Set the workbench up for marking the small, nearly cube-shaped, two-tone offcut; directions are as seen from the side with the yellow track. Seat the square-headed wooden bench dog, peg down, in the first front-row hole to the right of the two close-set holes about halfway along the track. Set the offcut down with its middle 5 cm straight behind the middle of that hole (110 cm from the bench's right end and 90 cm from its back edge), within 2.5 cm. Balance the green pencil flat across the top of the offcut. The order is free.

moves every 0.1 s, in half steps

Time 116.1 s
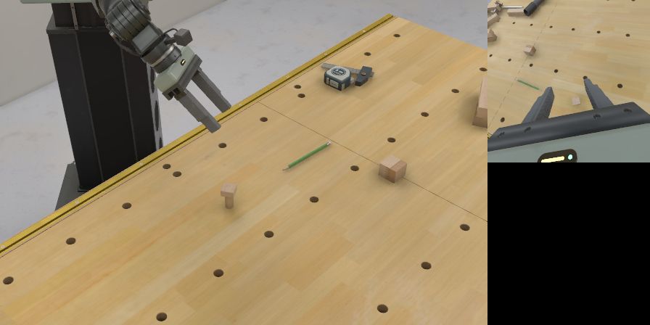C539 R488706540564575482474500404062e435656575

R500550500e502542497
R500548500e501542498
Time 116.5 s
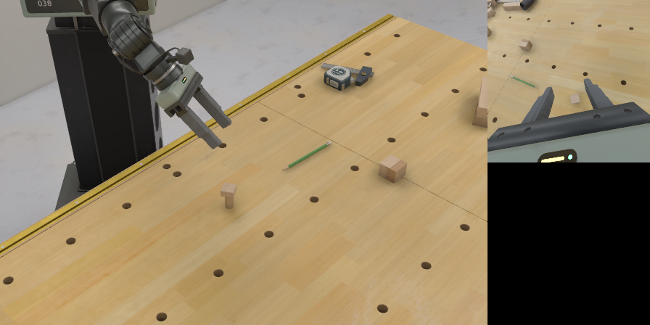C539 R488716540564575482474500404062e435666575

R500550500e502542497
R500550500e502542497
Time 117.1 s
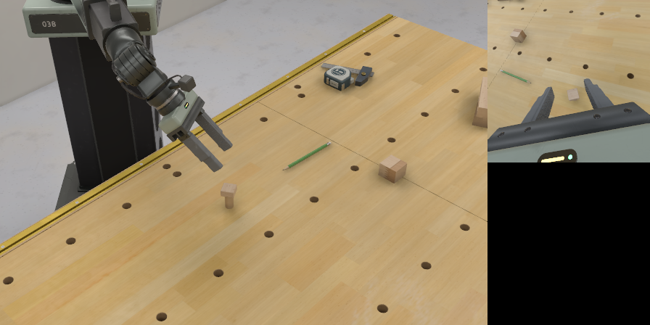C539 R488731540564575482474500404062e435681575

R500548500e499542497
R500546500e499542497
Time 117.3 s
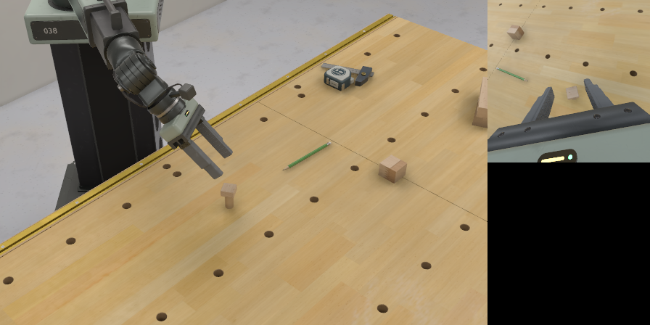C539 R488736540564575482474500404062e435686575

R500542500e496542500
R500534500e496540500
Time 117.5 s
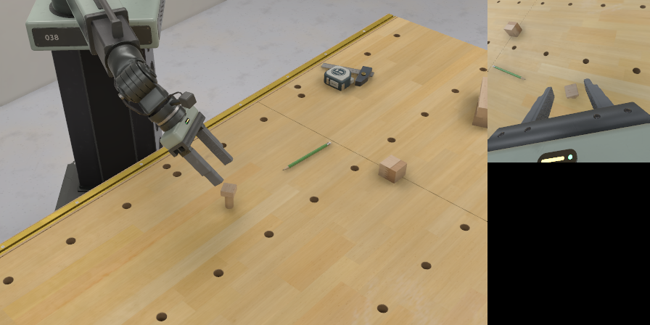C539 R488741540565574482474500404062e435691575

R500524500e496526500
R500510500e498512499
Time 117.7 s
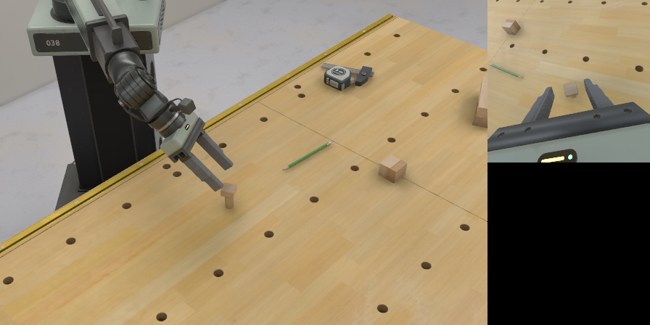C539 R488744540565574482474500404062e435694575

hold
hold
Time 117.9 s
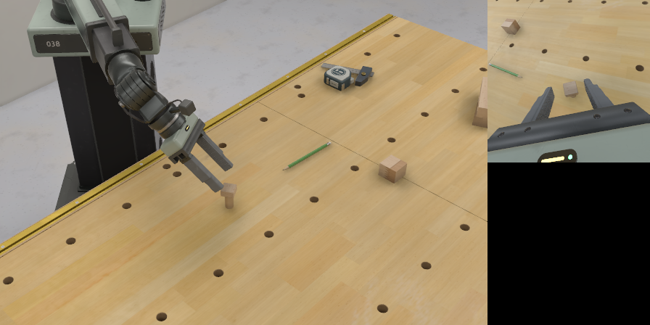C539 R488744540565574482474500404062e435695575

R505512499502500508500
R512524495505502515500
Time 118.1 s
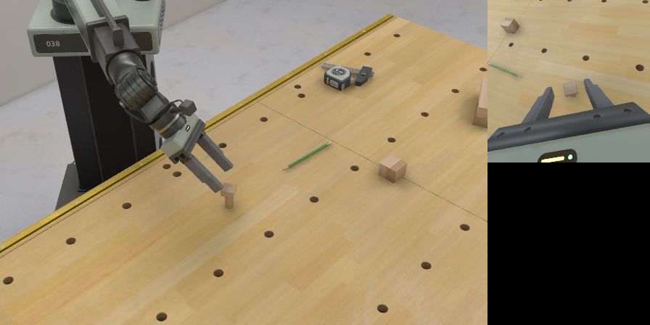C539 R489745540563575482474500404062e436695574

R515528495506504517500
R513526494504504516500
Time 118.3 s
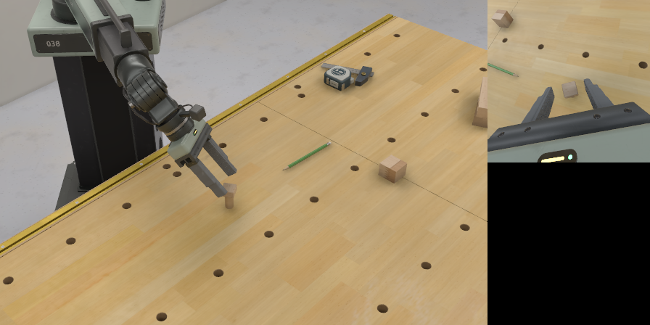C539 R490748539558580483472500404062e441695573

R511518497504502514500
R506512497503500511500
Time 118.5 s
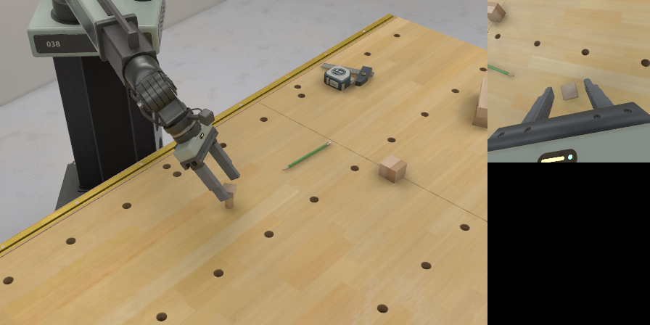C539 R492750539554583484471500404062e445695572

hold
hold
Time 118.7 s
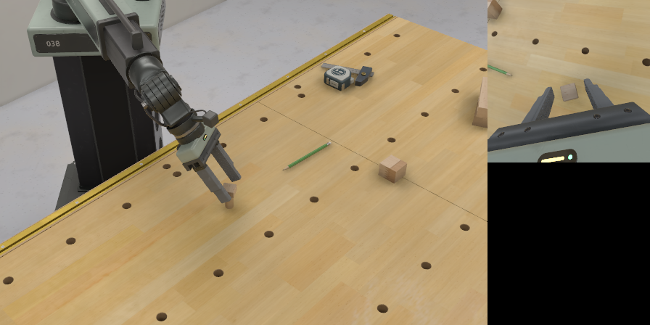C539 R492751539552584485472500404062e446695571

hold
R500500500500500500460
R500500500500500500460
R500500500500500500460
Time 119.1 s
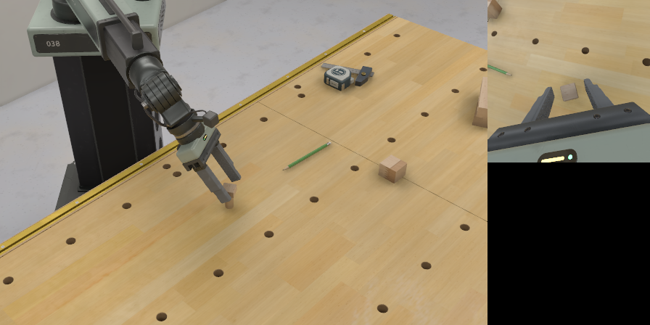C539 R492751539552584485472500404062e446695571

hold
R500500500500500500460
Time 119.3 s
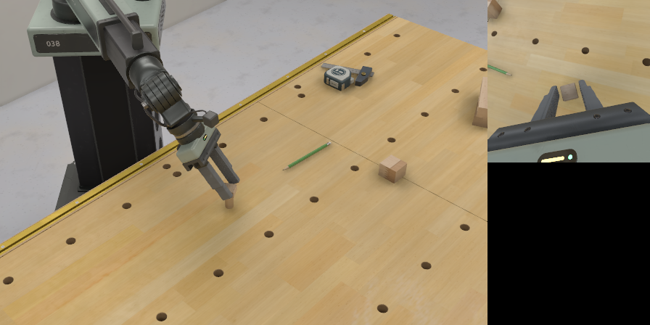C539 R492751539552584485472500404029e446695571

R500500500500500500471
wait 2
R499496502499500497500
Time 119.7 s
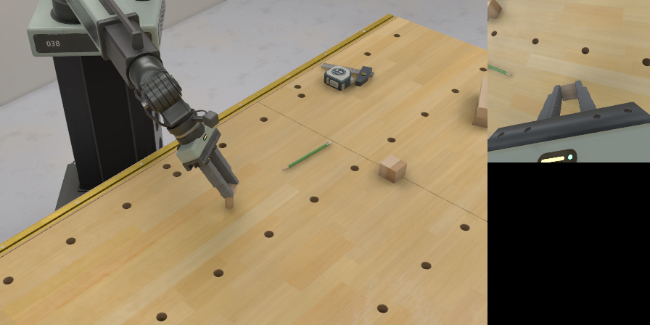C539 R492751539552584485472500404029e446695571

R497490501498500492500
R495484501495500488500
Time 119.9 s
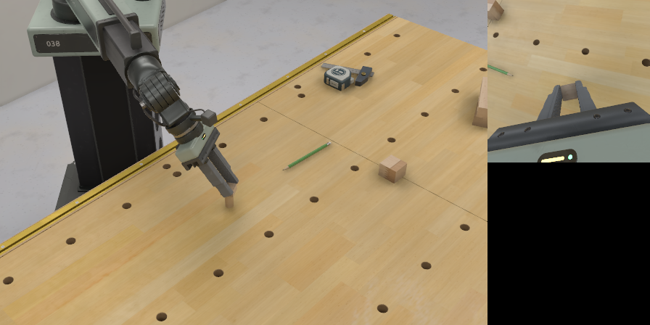C539 R492750539554583484472500404029e445695572

R494478503495500485500
R494478503496500484500
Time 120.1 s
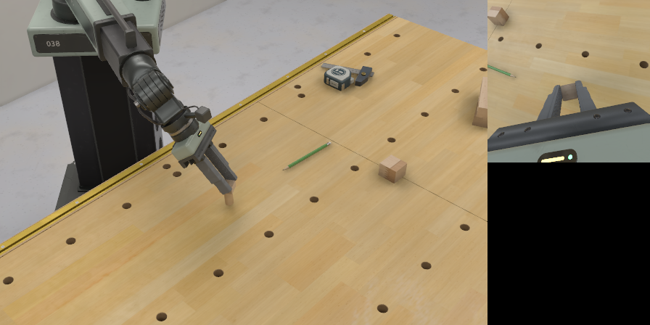C539 R491748539558579482472500404029e441695573

R495484501497500489500
R497490501499500495500
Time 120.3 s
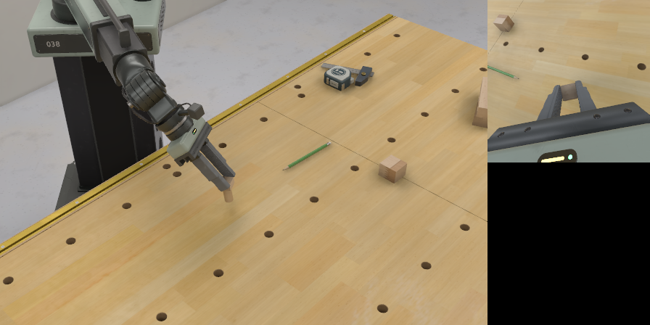C539 R491746539562576481472500404029e439695574

R500494500
hold
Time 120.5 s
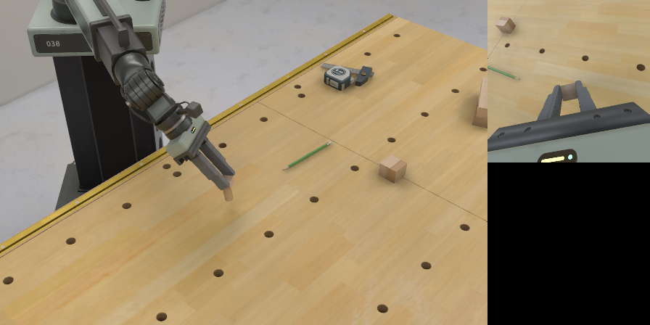C539 R490745539562576481471500404029e438695574

hold
hold
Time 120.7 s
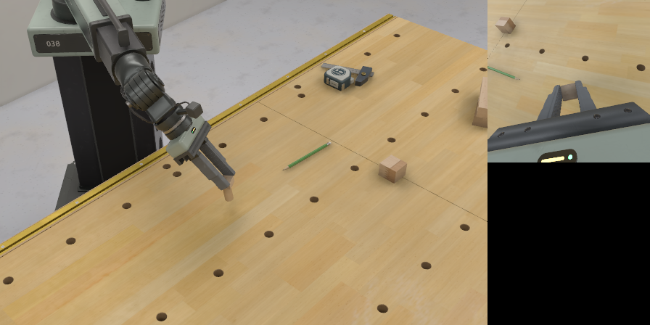C539 R491745539562576481471500404029e438695574

R479500500503508499500
R457500498505514499500
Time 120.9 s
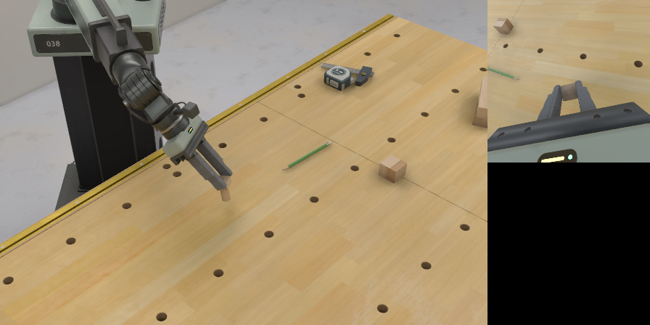C539 R487746539562576480468501405029e437695575

R432500498506522497500
R414502496509528496500
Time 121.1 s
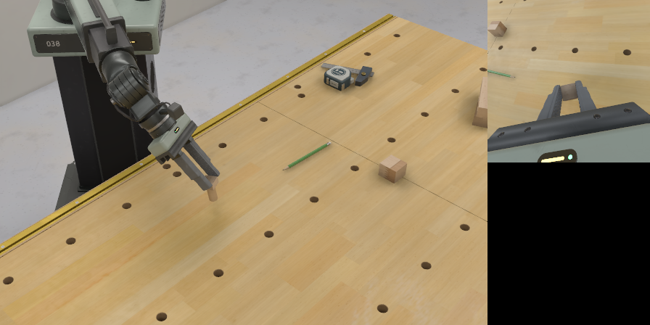C539 R479745539561576476459505409029e431695577

R403502497511530497500
R400502497511532497500
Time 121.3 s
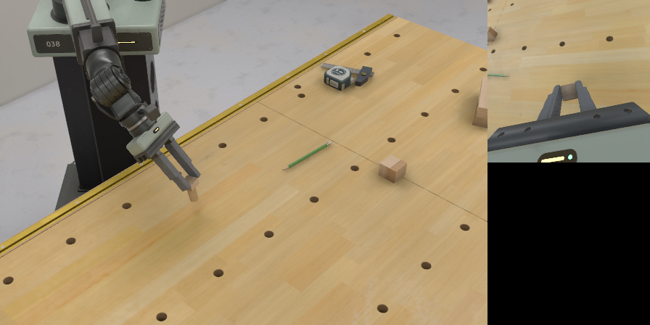C539 R468746538559576473449509415029e422695579

R400502497512534495500
R402502498512532495500
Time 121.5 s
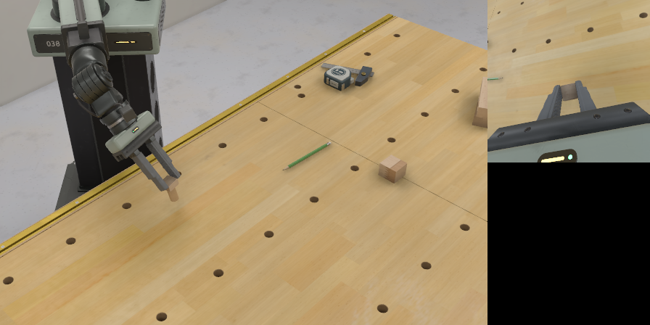C539 R457746538557576469438514423029e414695582

R403502499509530496500
R406502499509530496500
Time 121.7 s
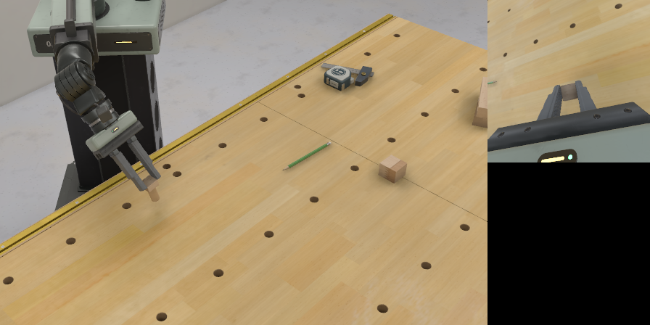C539 R446746538555576465430518431029e406695585

R420502498509526496500
R437504498506520497500
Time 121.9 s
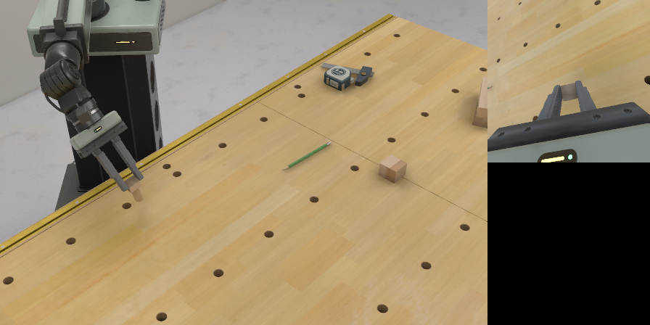C539 R438746537553576463425522438029e400695587

R456502500504514500500
R470500499503510499500
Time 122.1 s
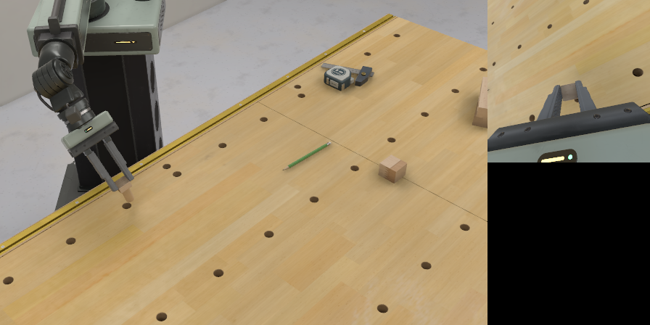C539 R433746537551577461422523442029e396695588

R487500499
R497502501500502500500
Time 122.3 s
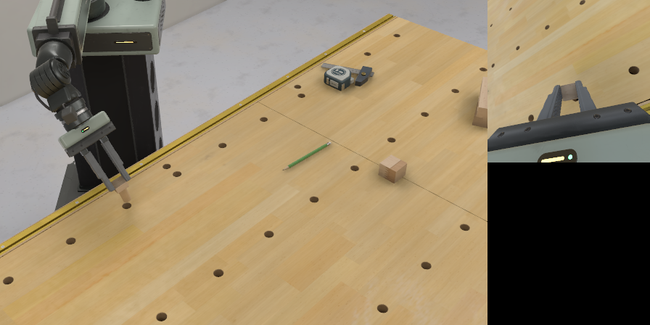C539 R432746537551577461421523443029e395695588

hold
R500500500
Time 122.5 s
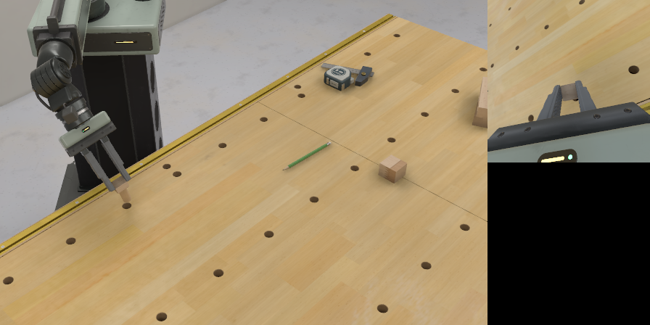C539 R432746537551577460421523444029e395695589

hold
R500506500502500504500
R501512503505500507500
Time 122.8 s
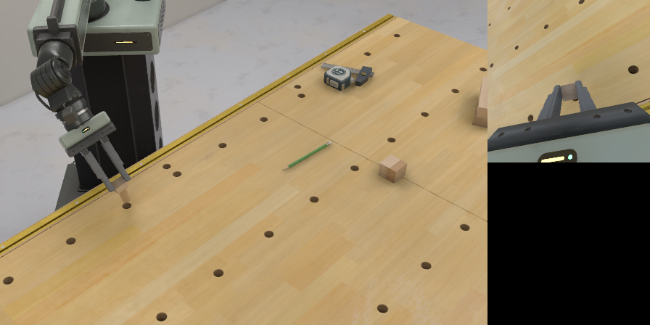C539 R432747537550577461420523444029e396695588

R501514503507500508500
R502514501507500508500
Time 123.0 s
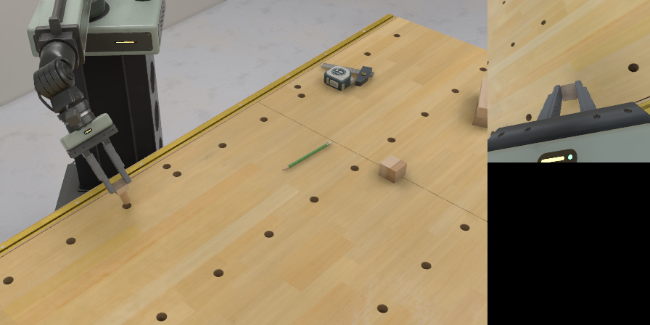C539 R432748538547580463420522444029e397695587

R500512500506500506500
R500508500504500505500
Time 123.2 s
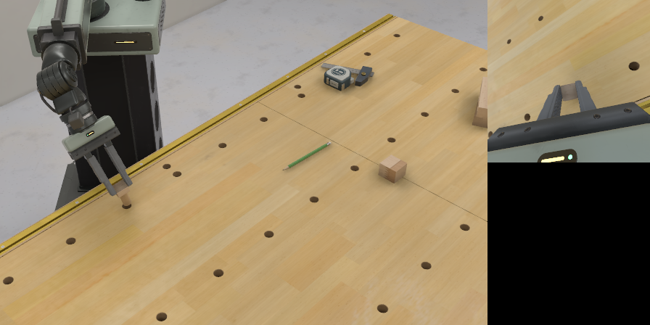C539 R432750538545582465419521445029e398695586

R500508500504500505500
R503508499504500505500
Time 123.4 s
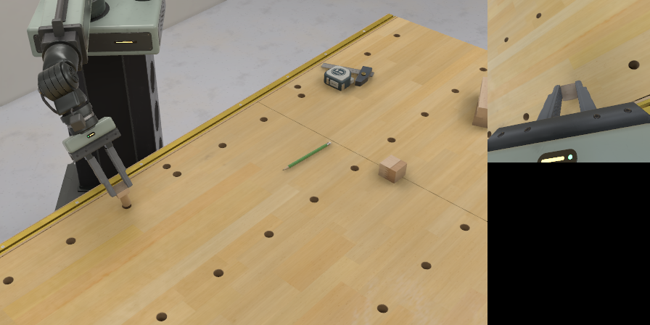C539 R432750538544583466419520445029e399695585

R501504498
R499502497
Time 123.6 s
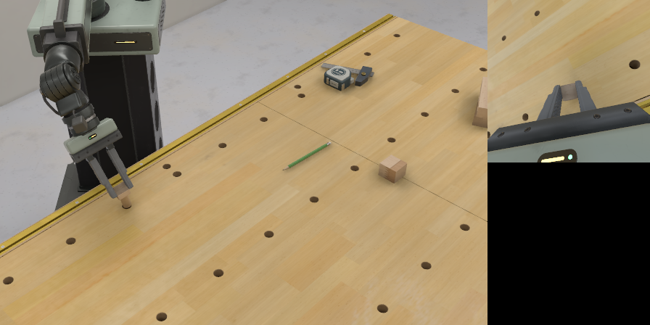C539 R433751537543584467419520445029e400695584

R497502498502500501500
R497502498
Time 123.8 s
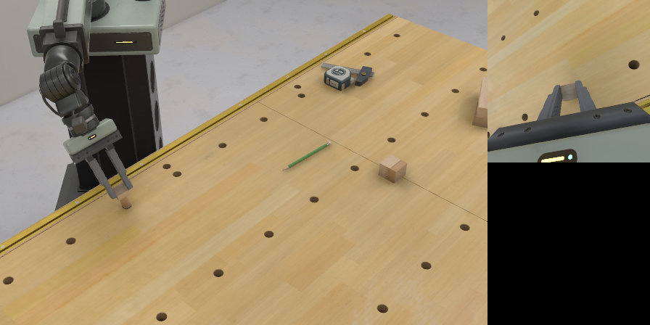C539 R432751537542584467419520445029e400695584

R499504497501500503500
R501504498500498504500
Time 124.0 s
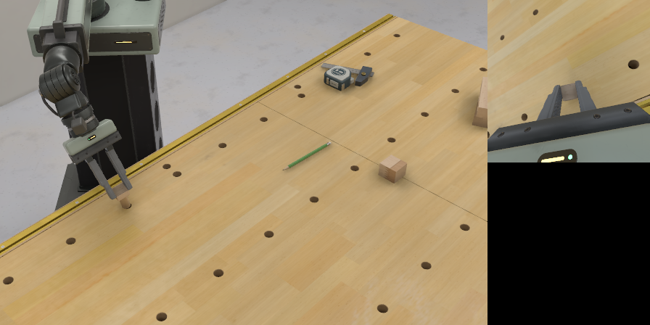C539 R432752537542585468419519445029e400695583

R504504500496488507500
R507502504490478510500
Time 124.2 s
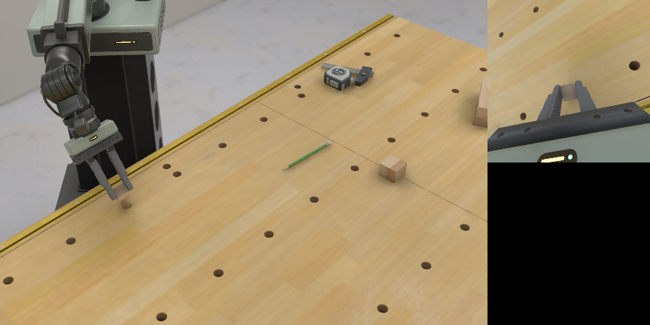C539 R433752537541586469420517442029e401695583

R507502504487474511500
R506500506487472511500
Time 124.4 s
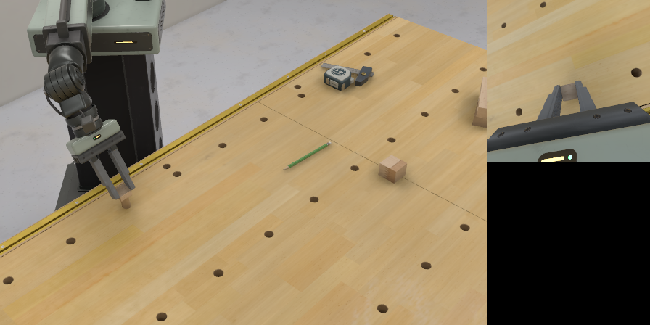C539 R434752538540586468426510434029e402695584

R506500506487472511500
R506500506490474510500
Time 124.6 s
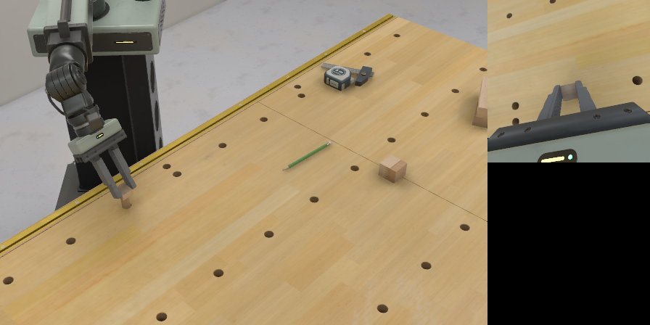C539 R434752539540586468433504425029e403695584

R504500505494484506500
R502500501
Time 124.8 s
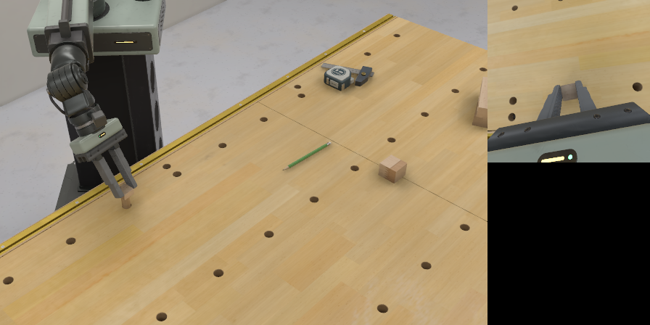C539 R435752539540586469439500421029e403695585

hold
hold
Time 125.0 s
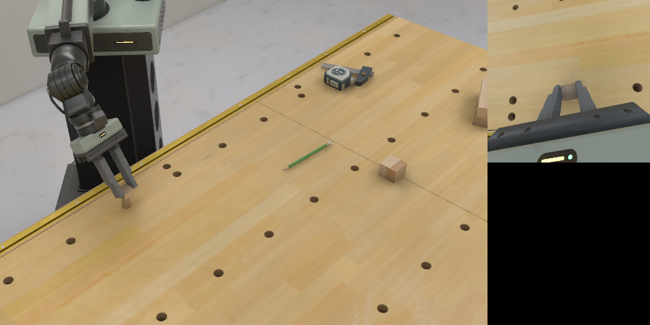C539 R435752539540586469439500421029e403695584

hold
R500510500e499510502
R500526500e499526502
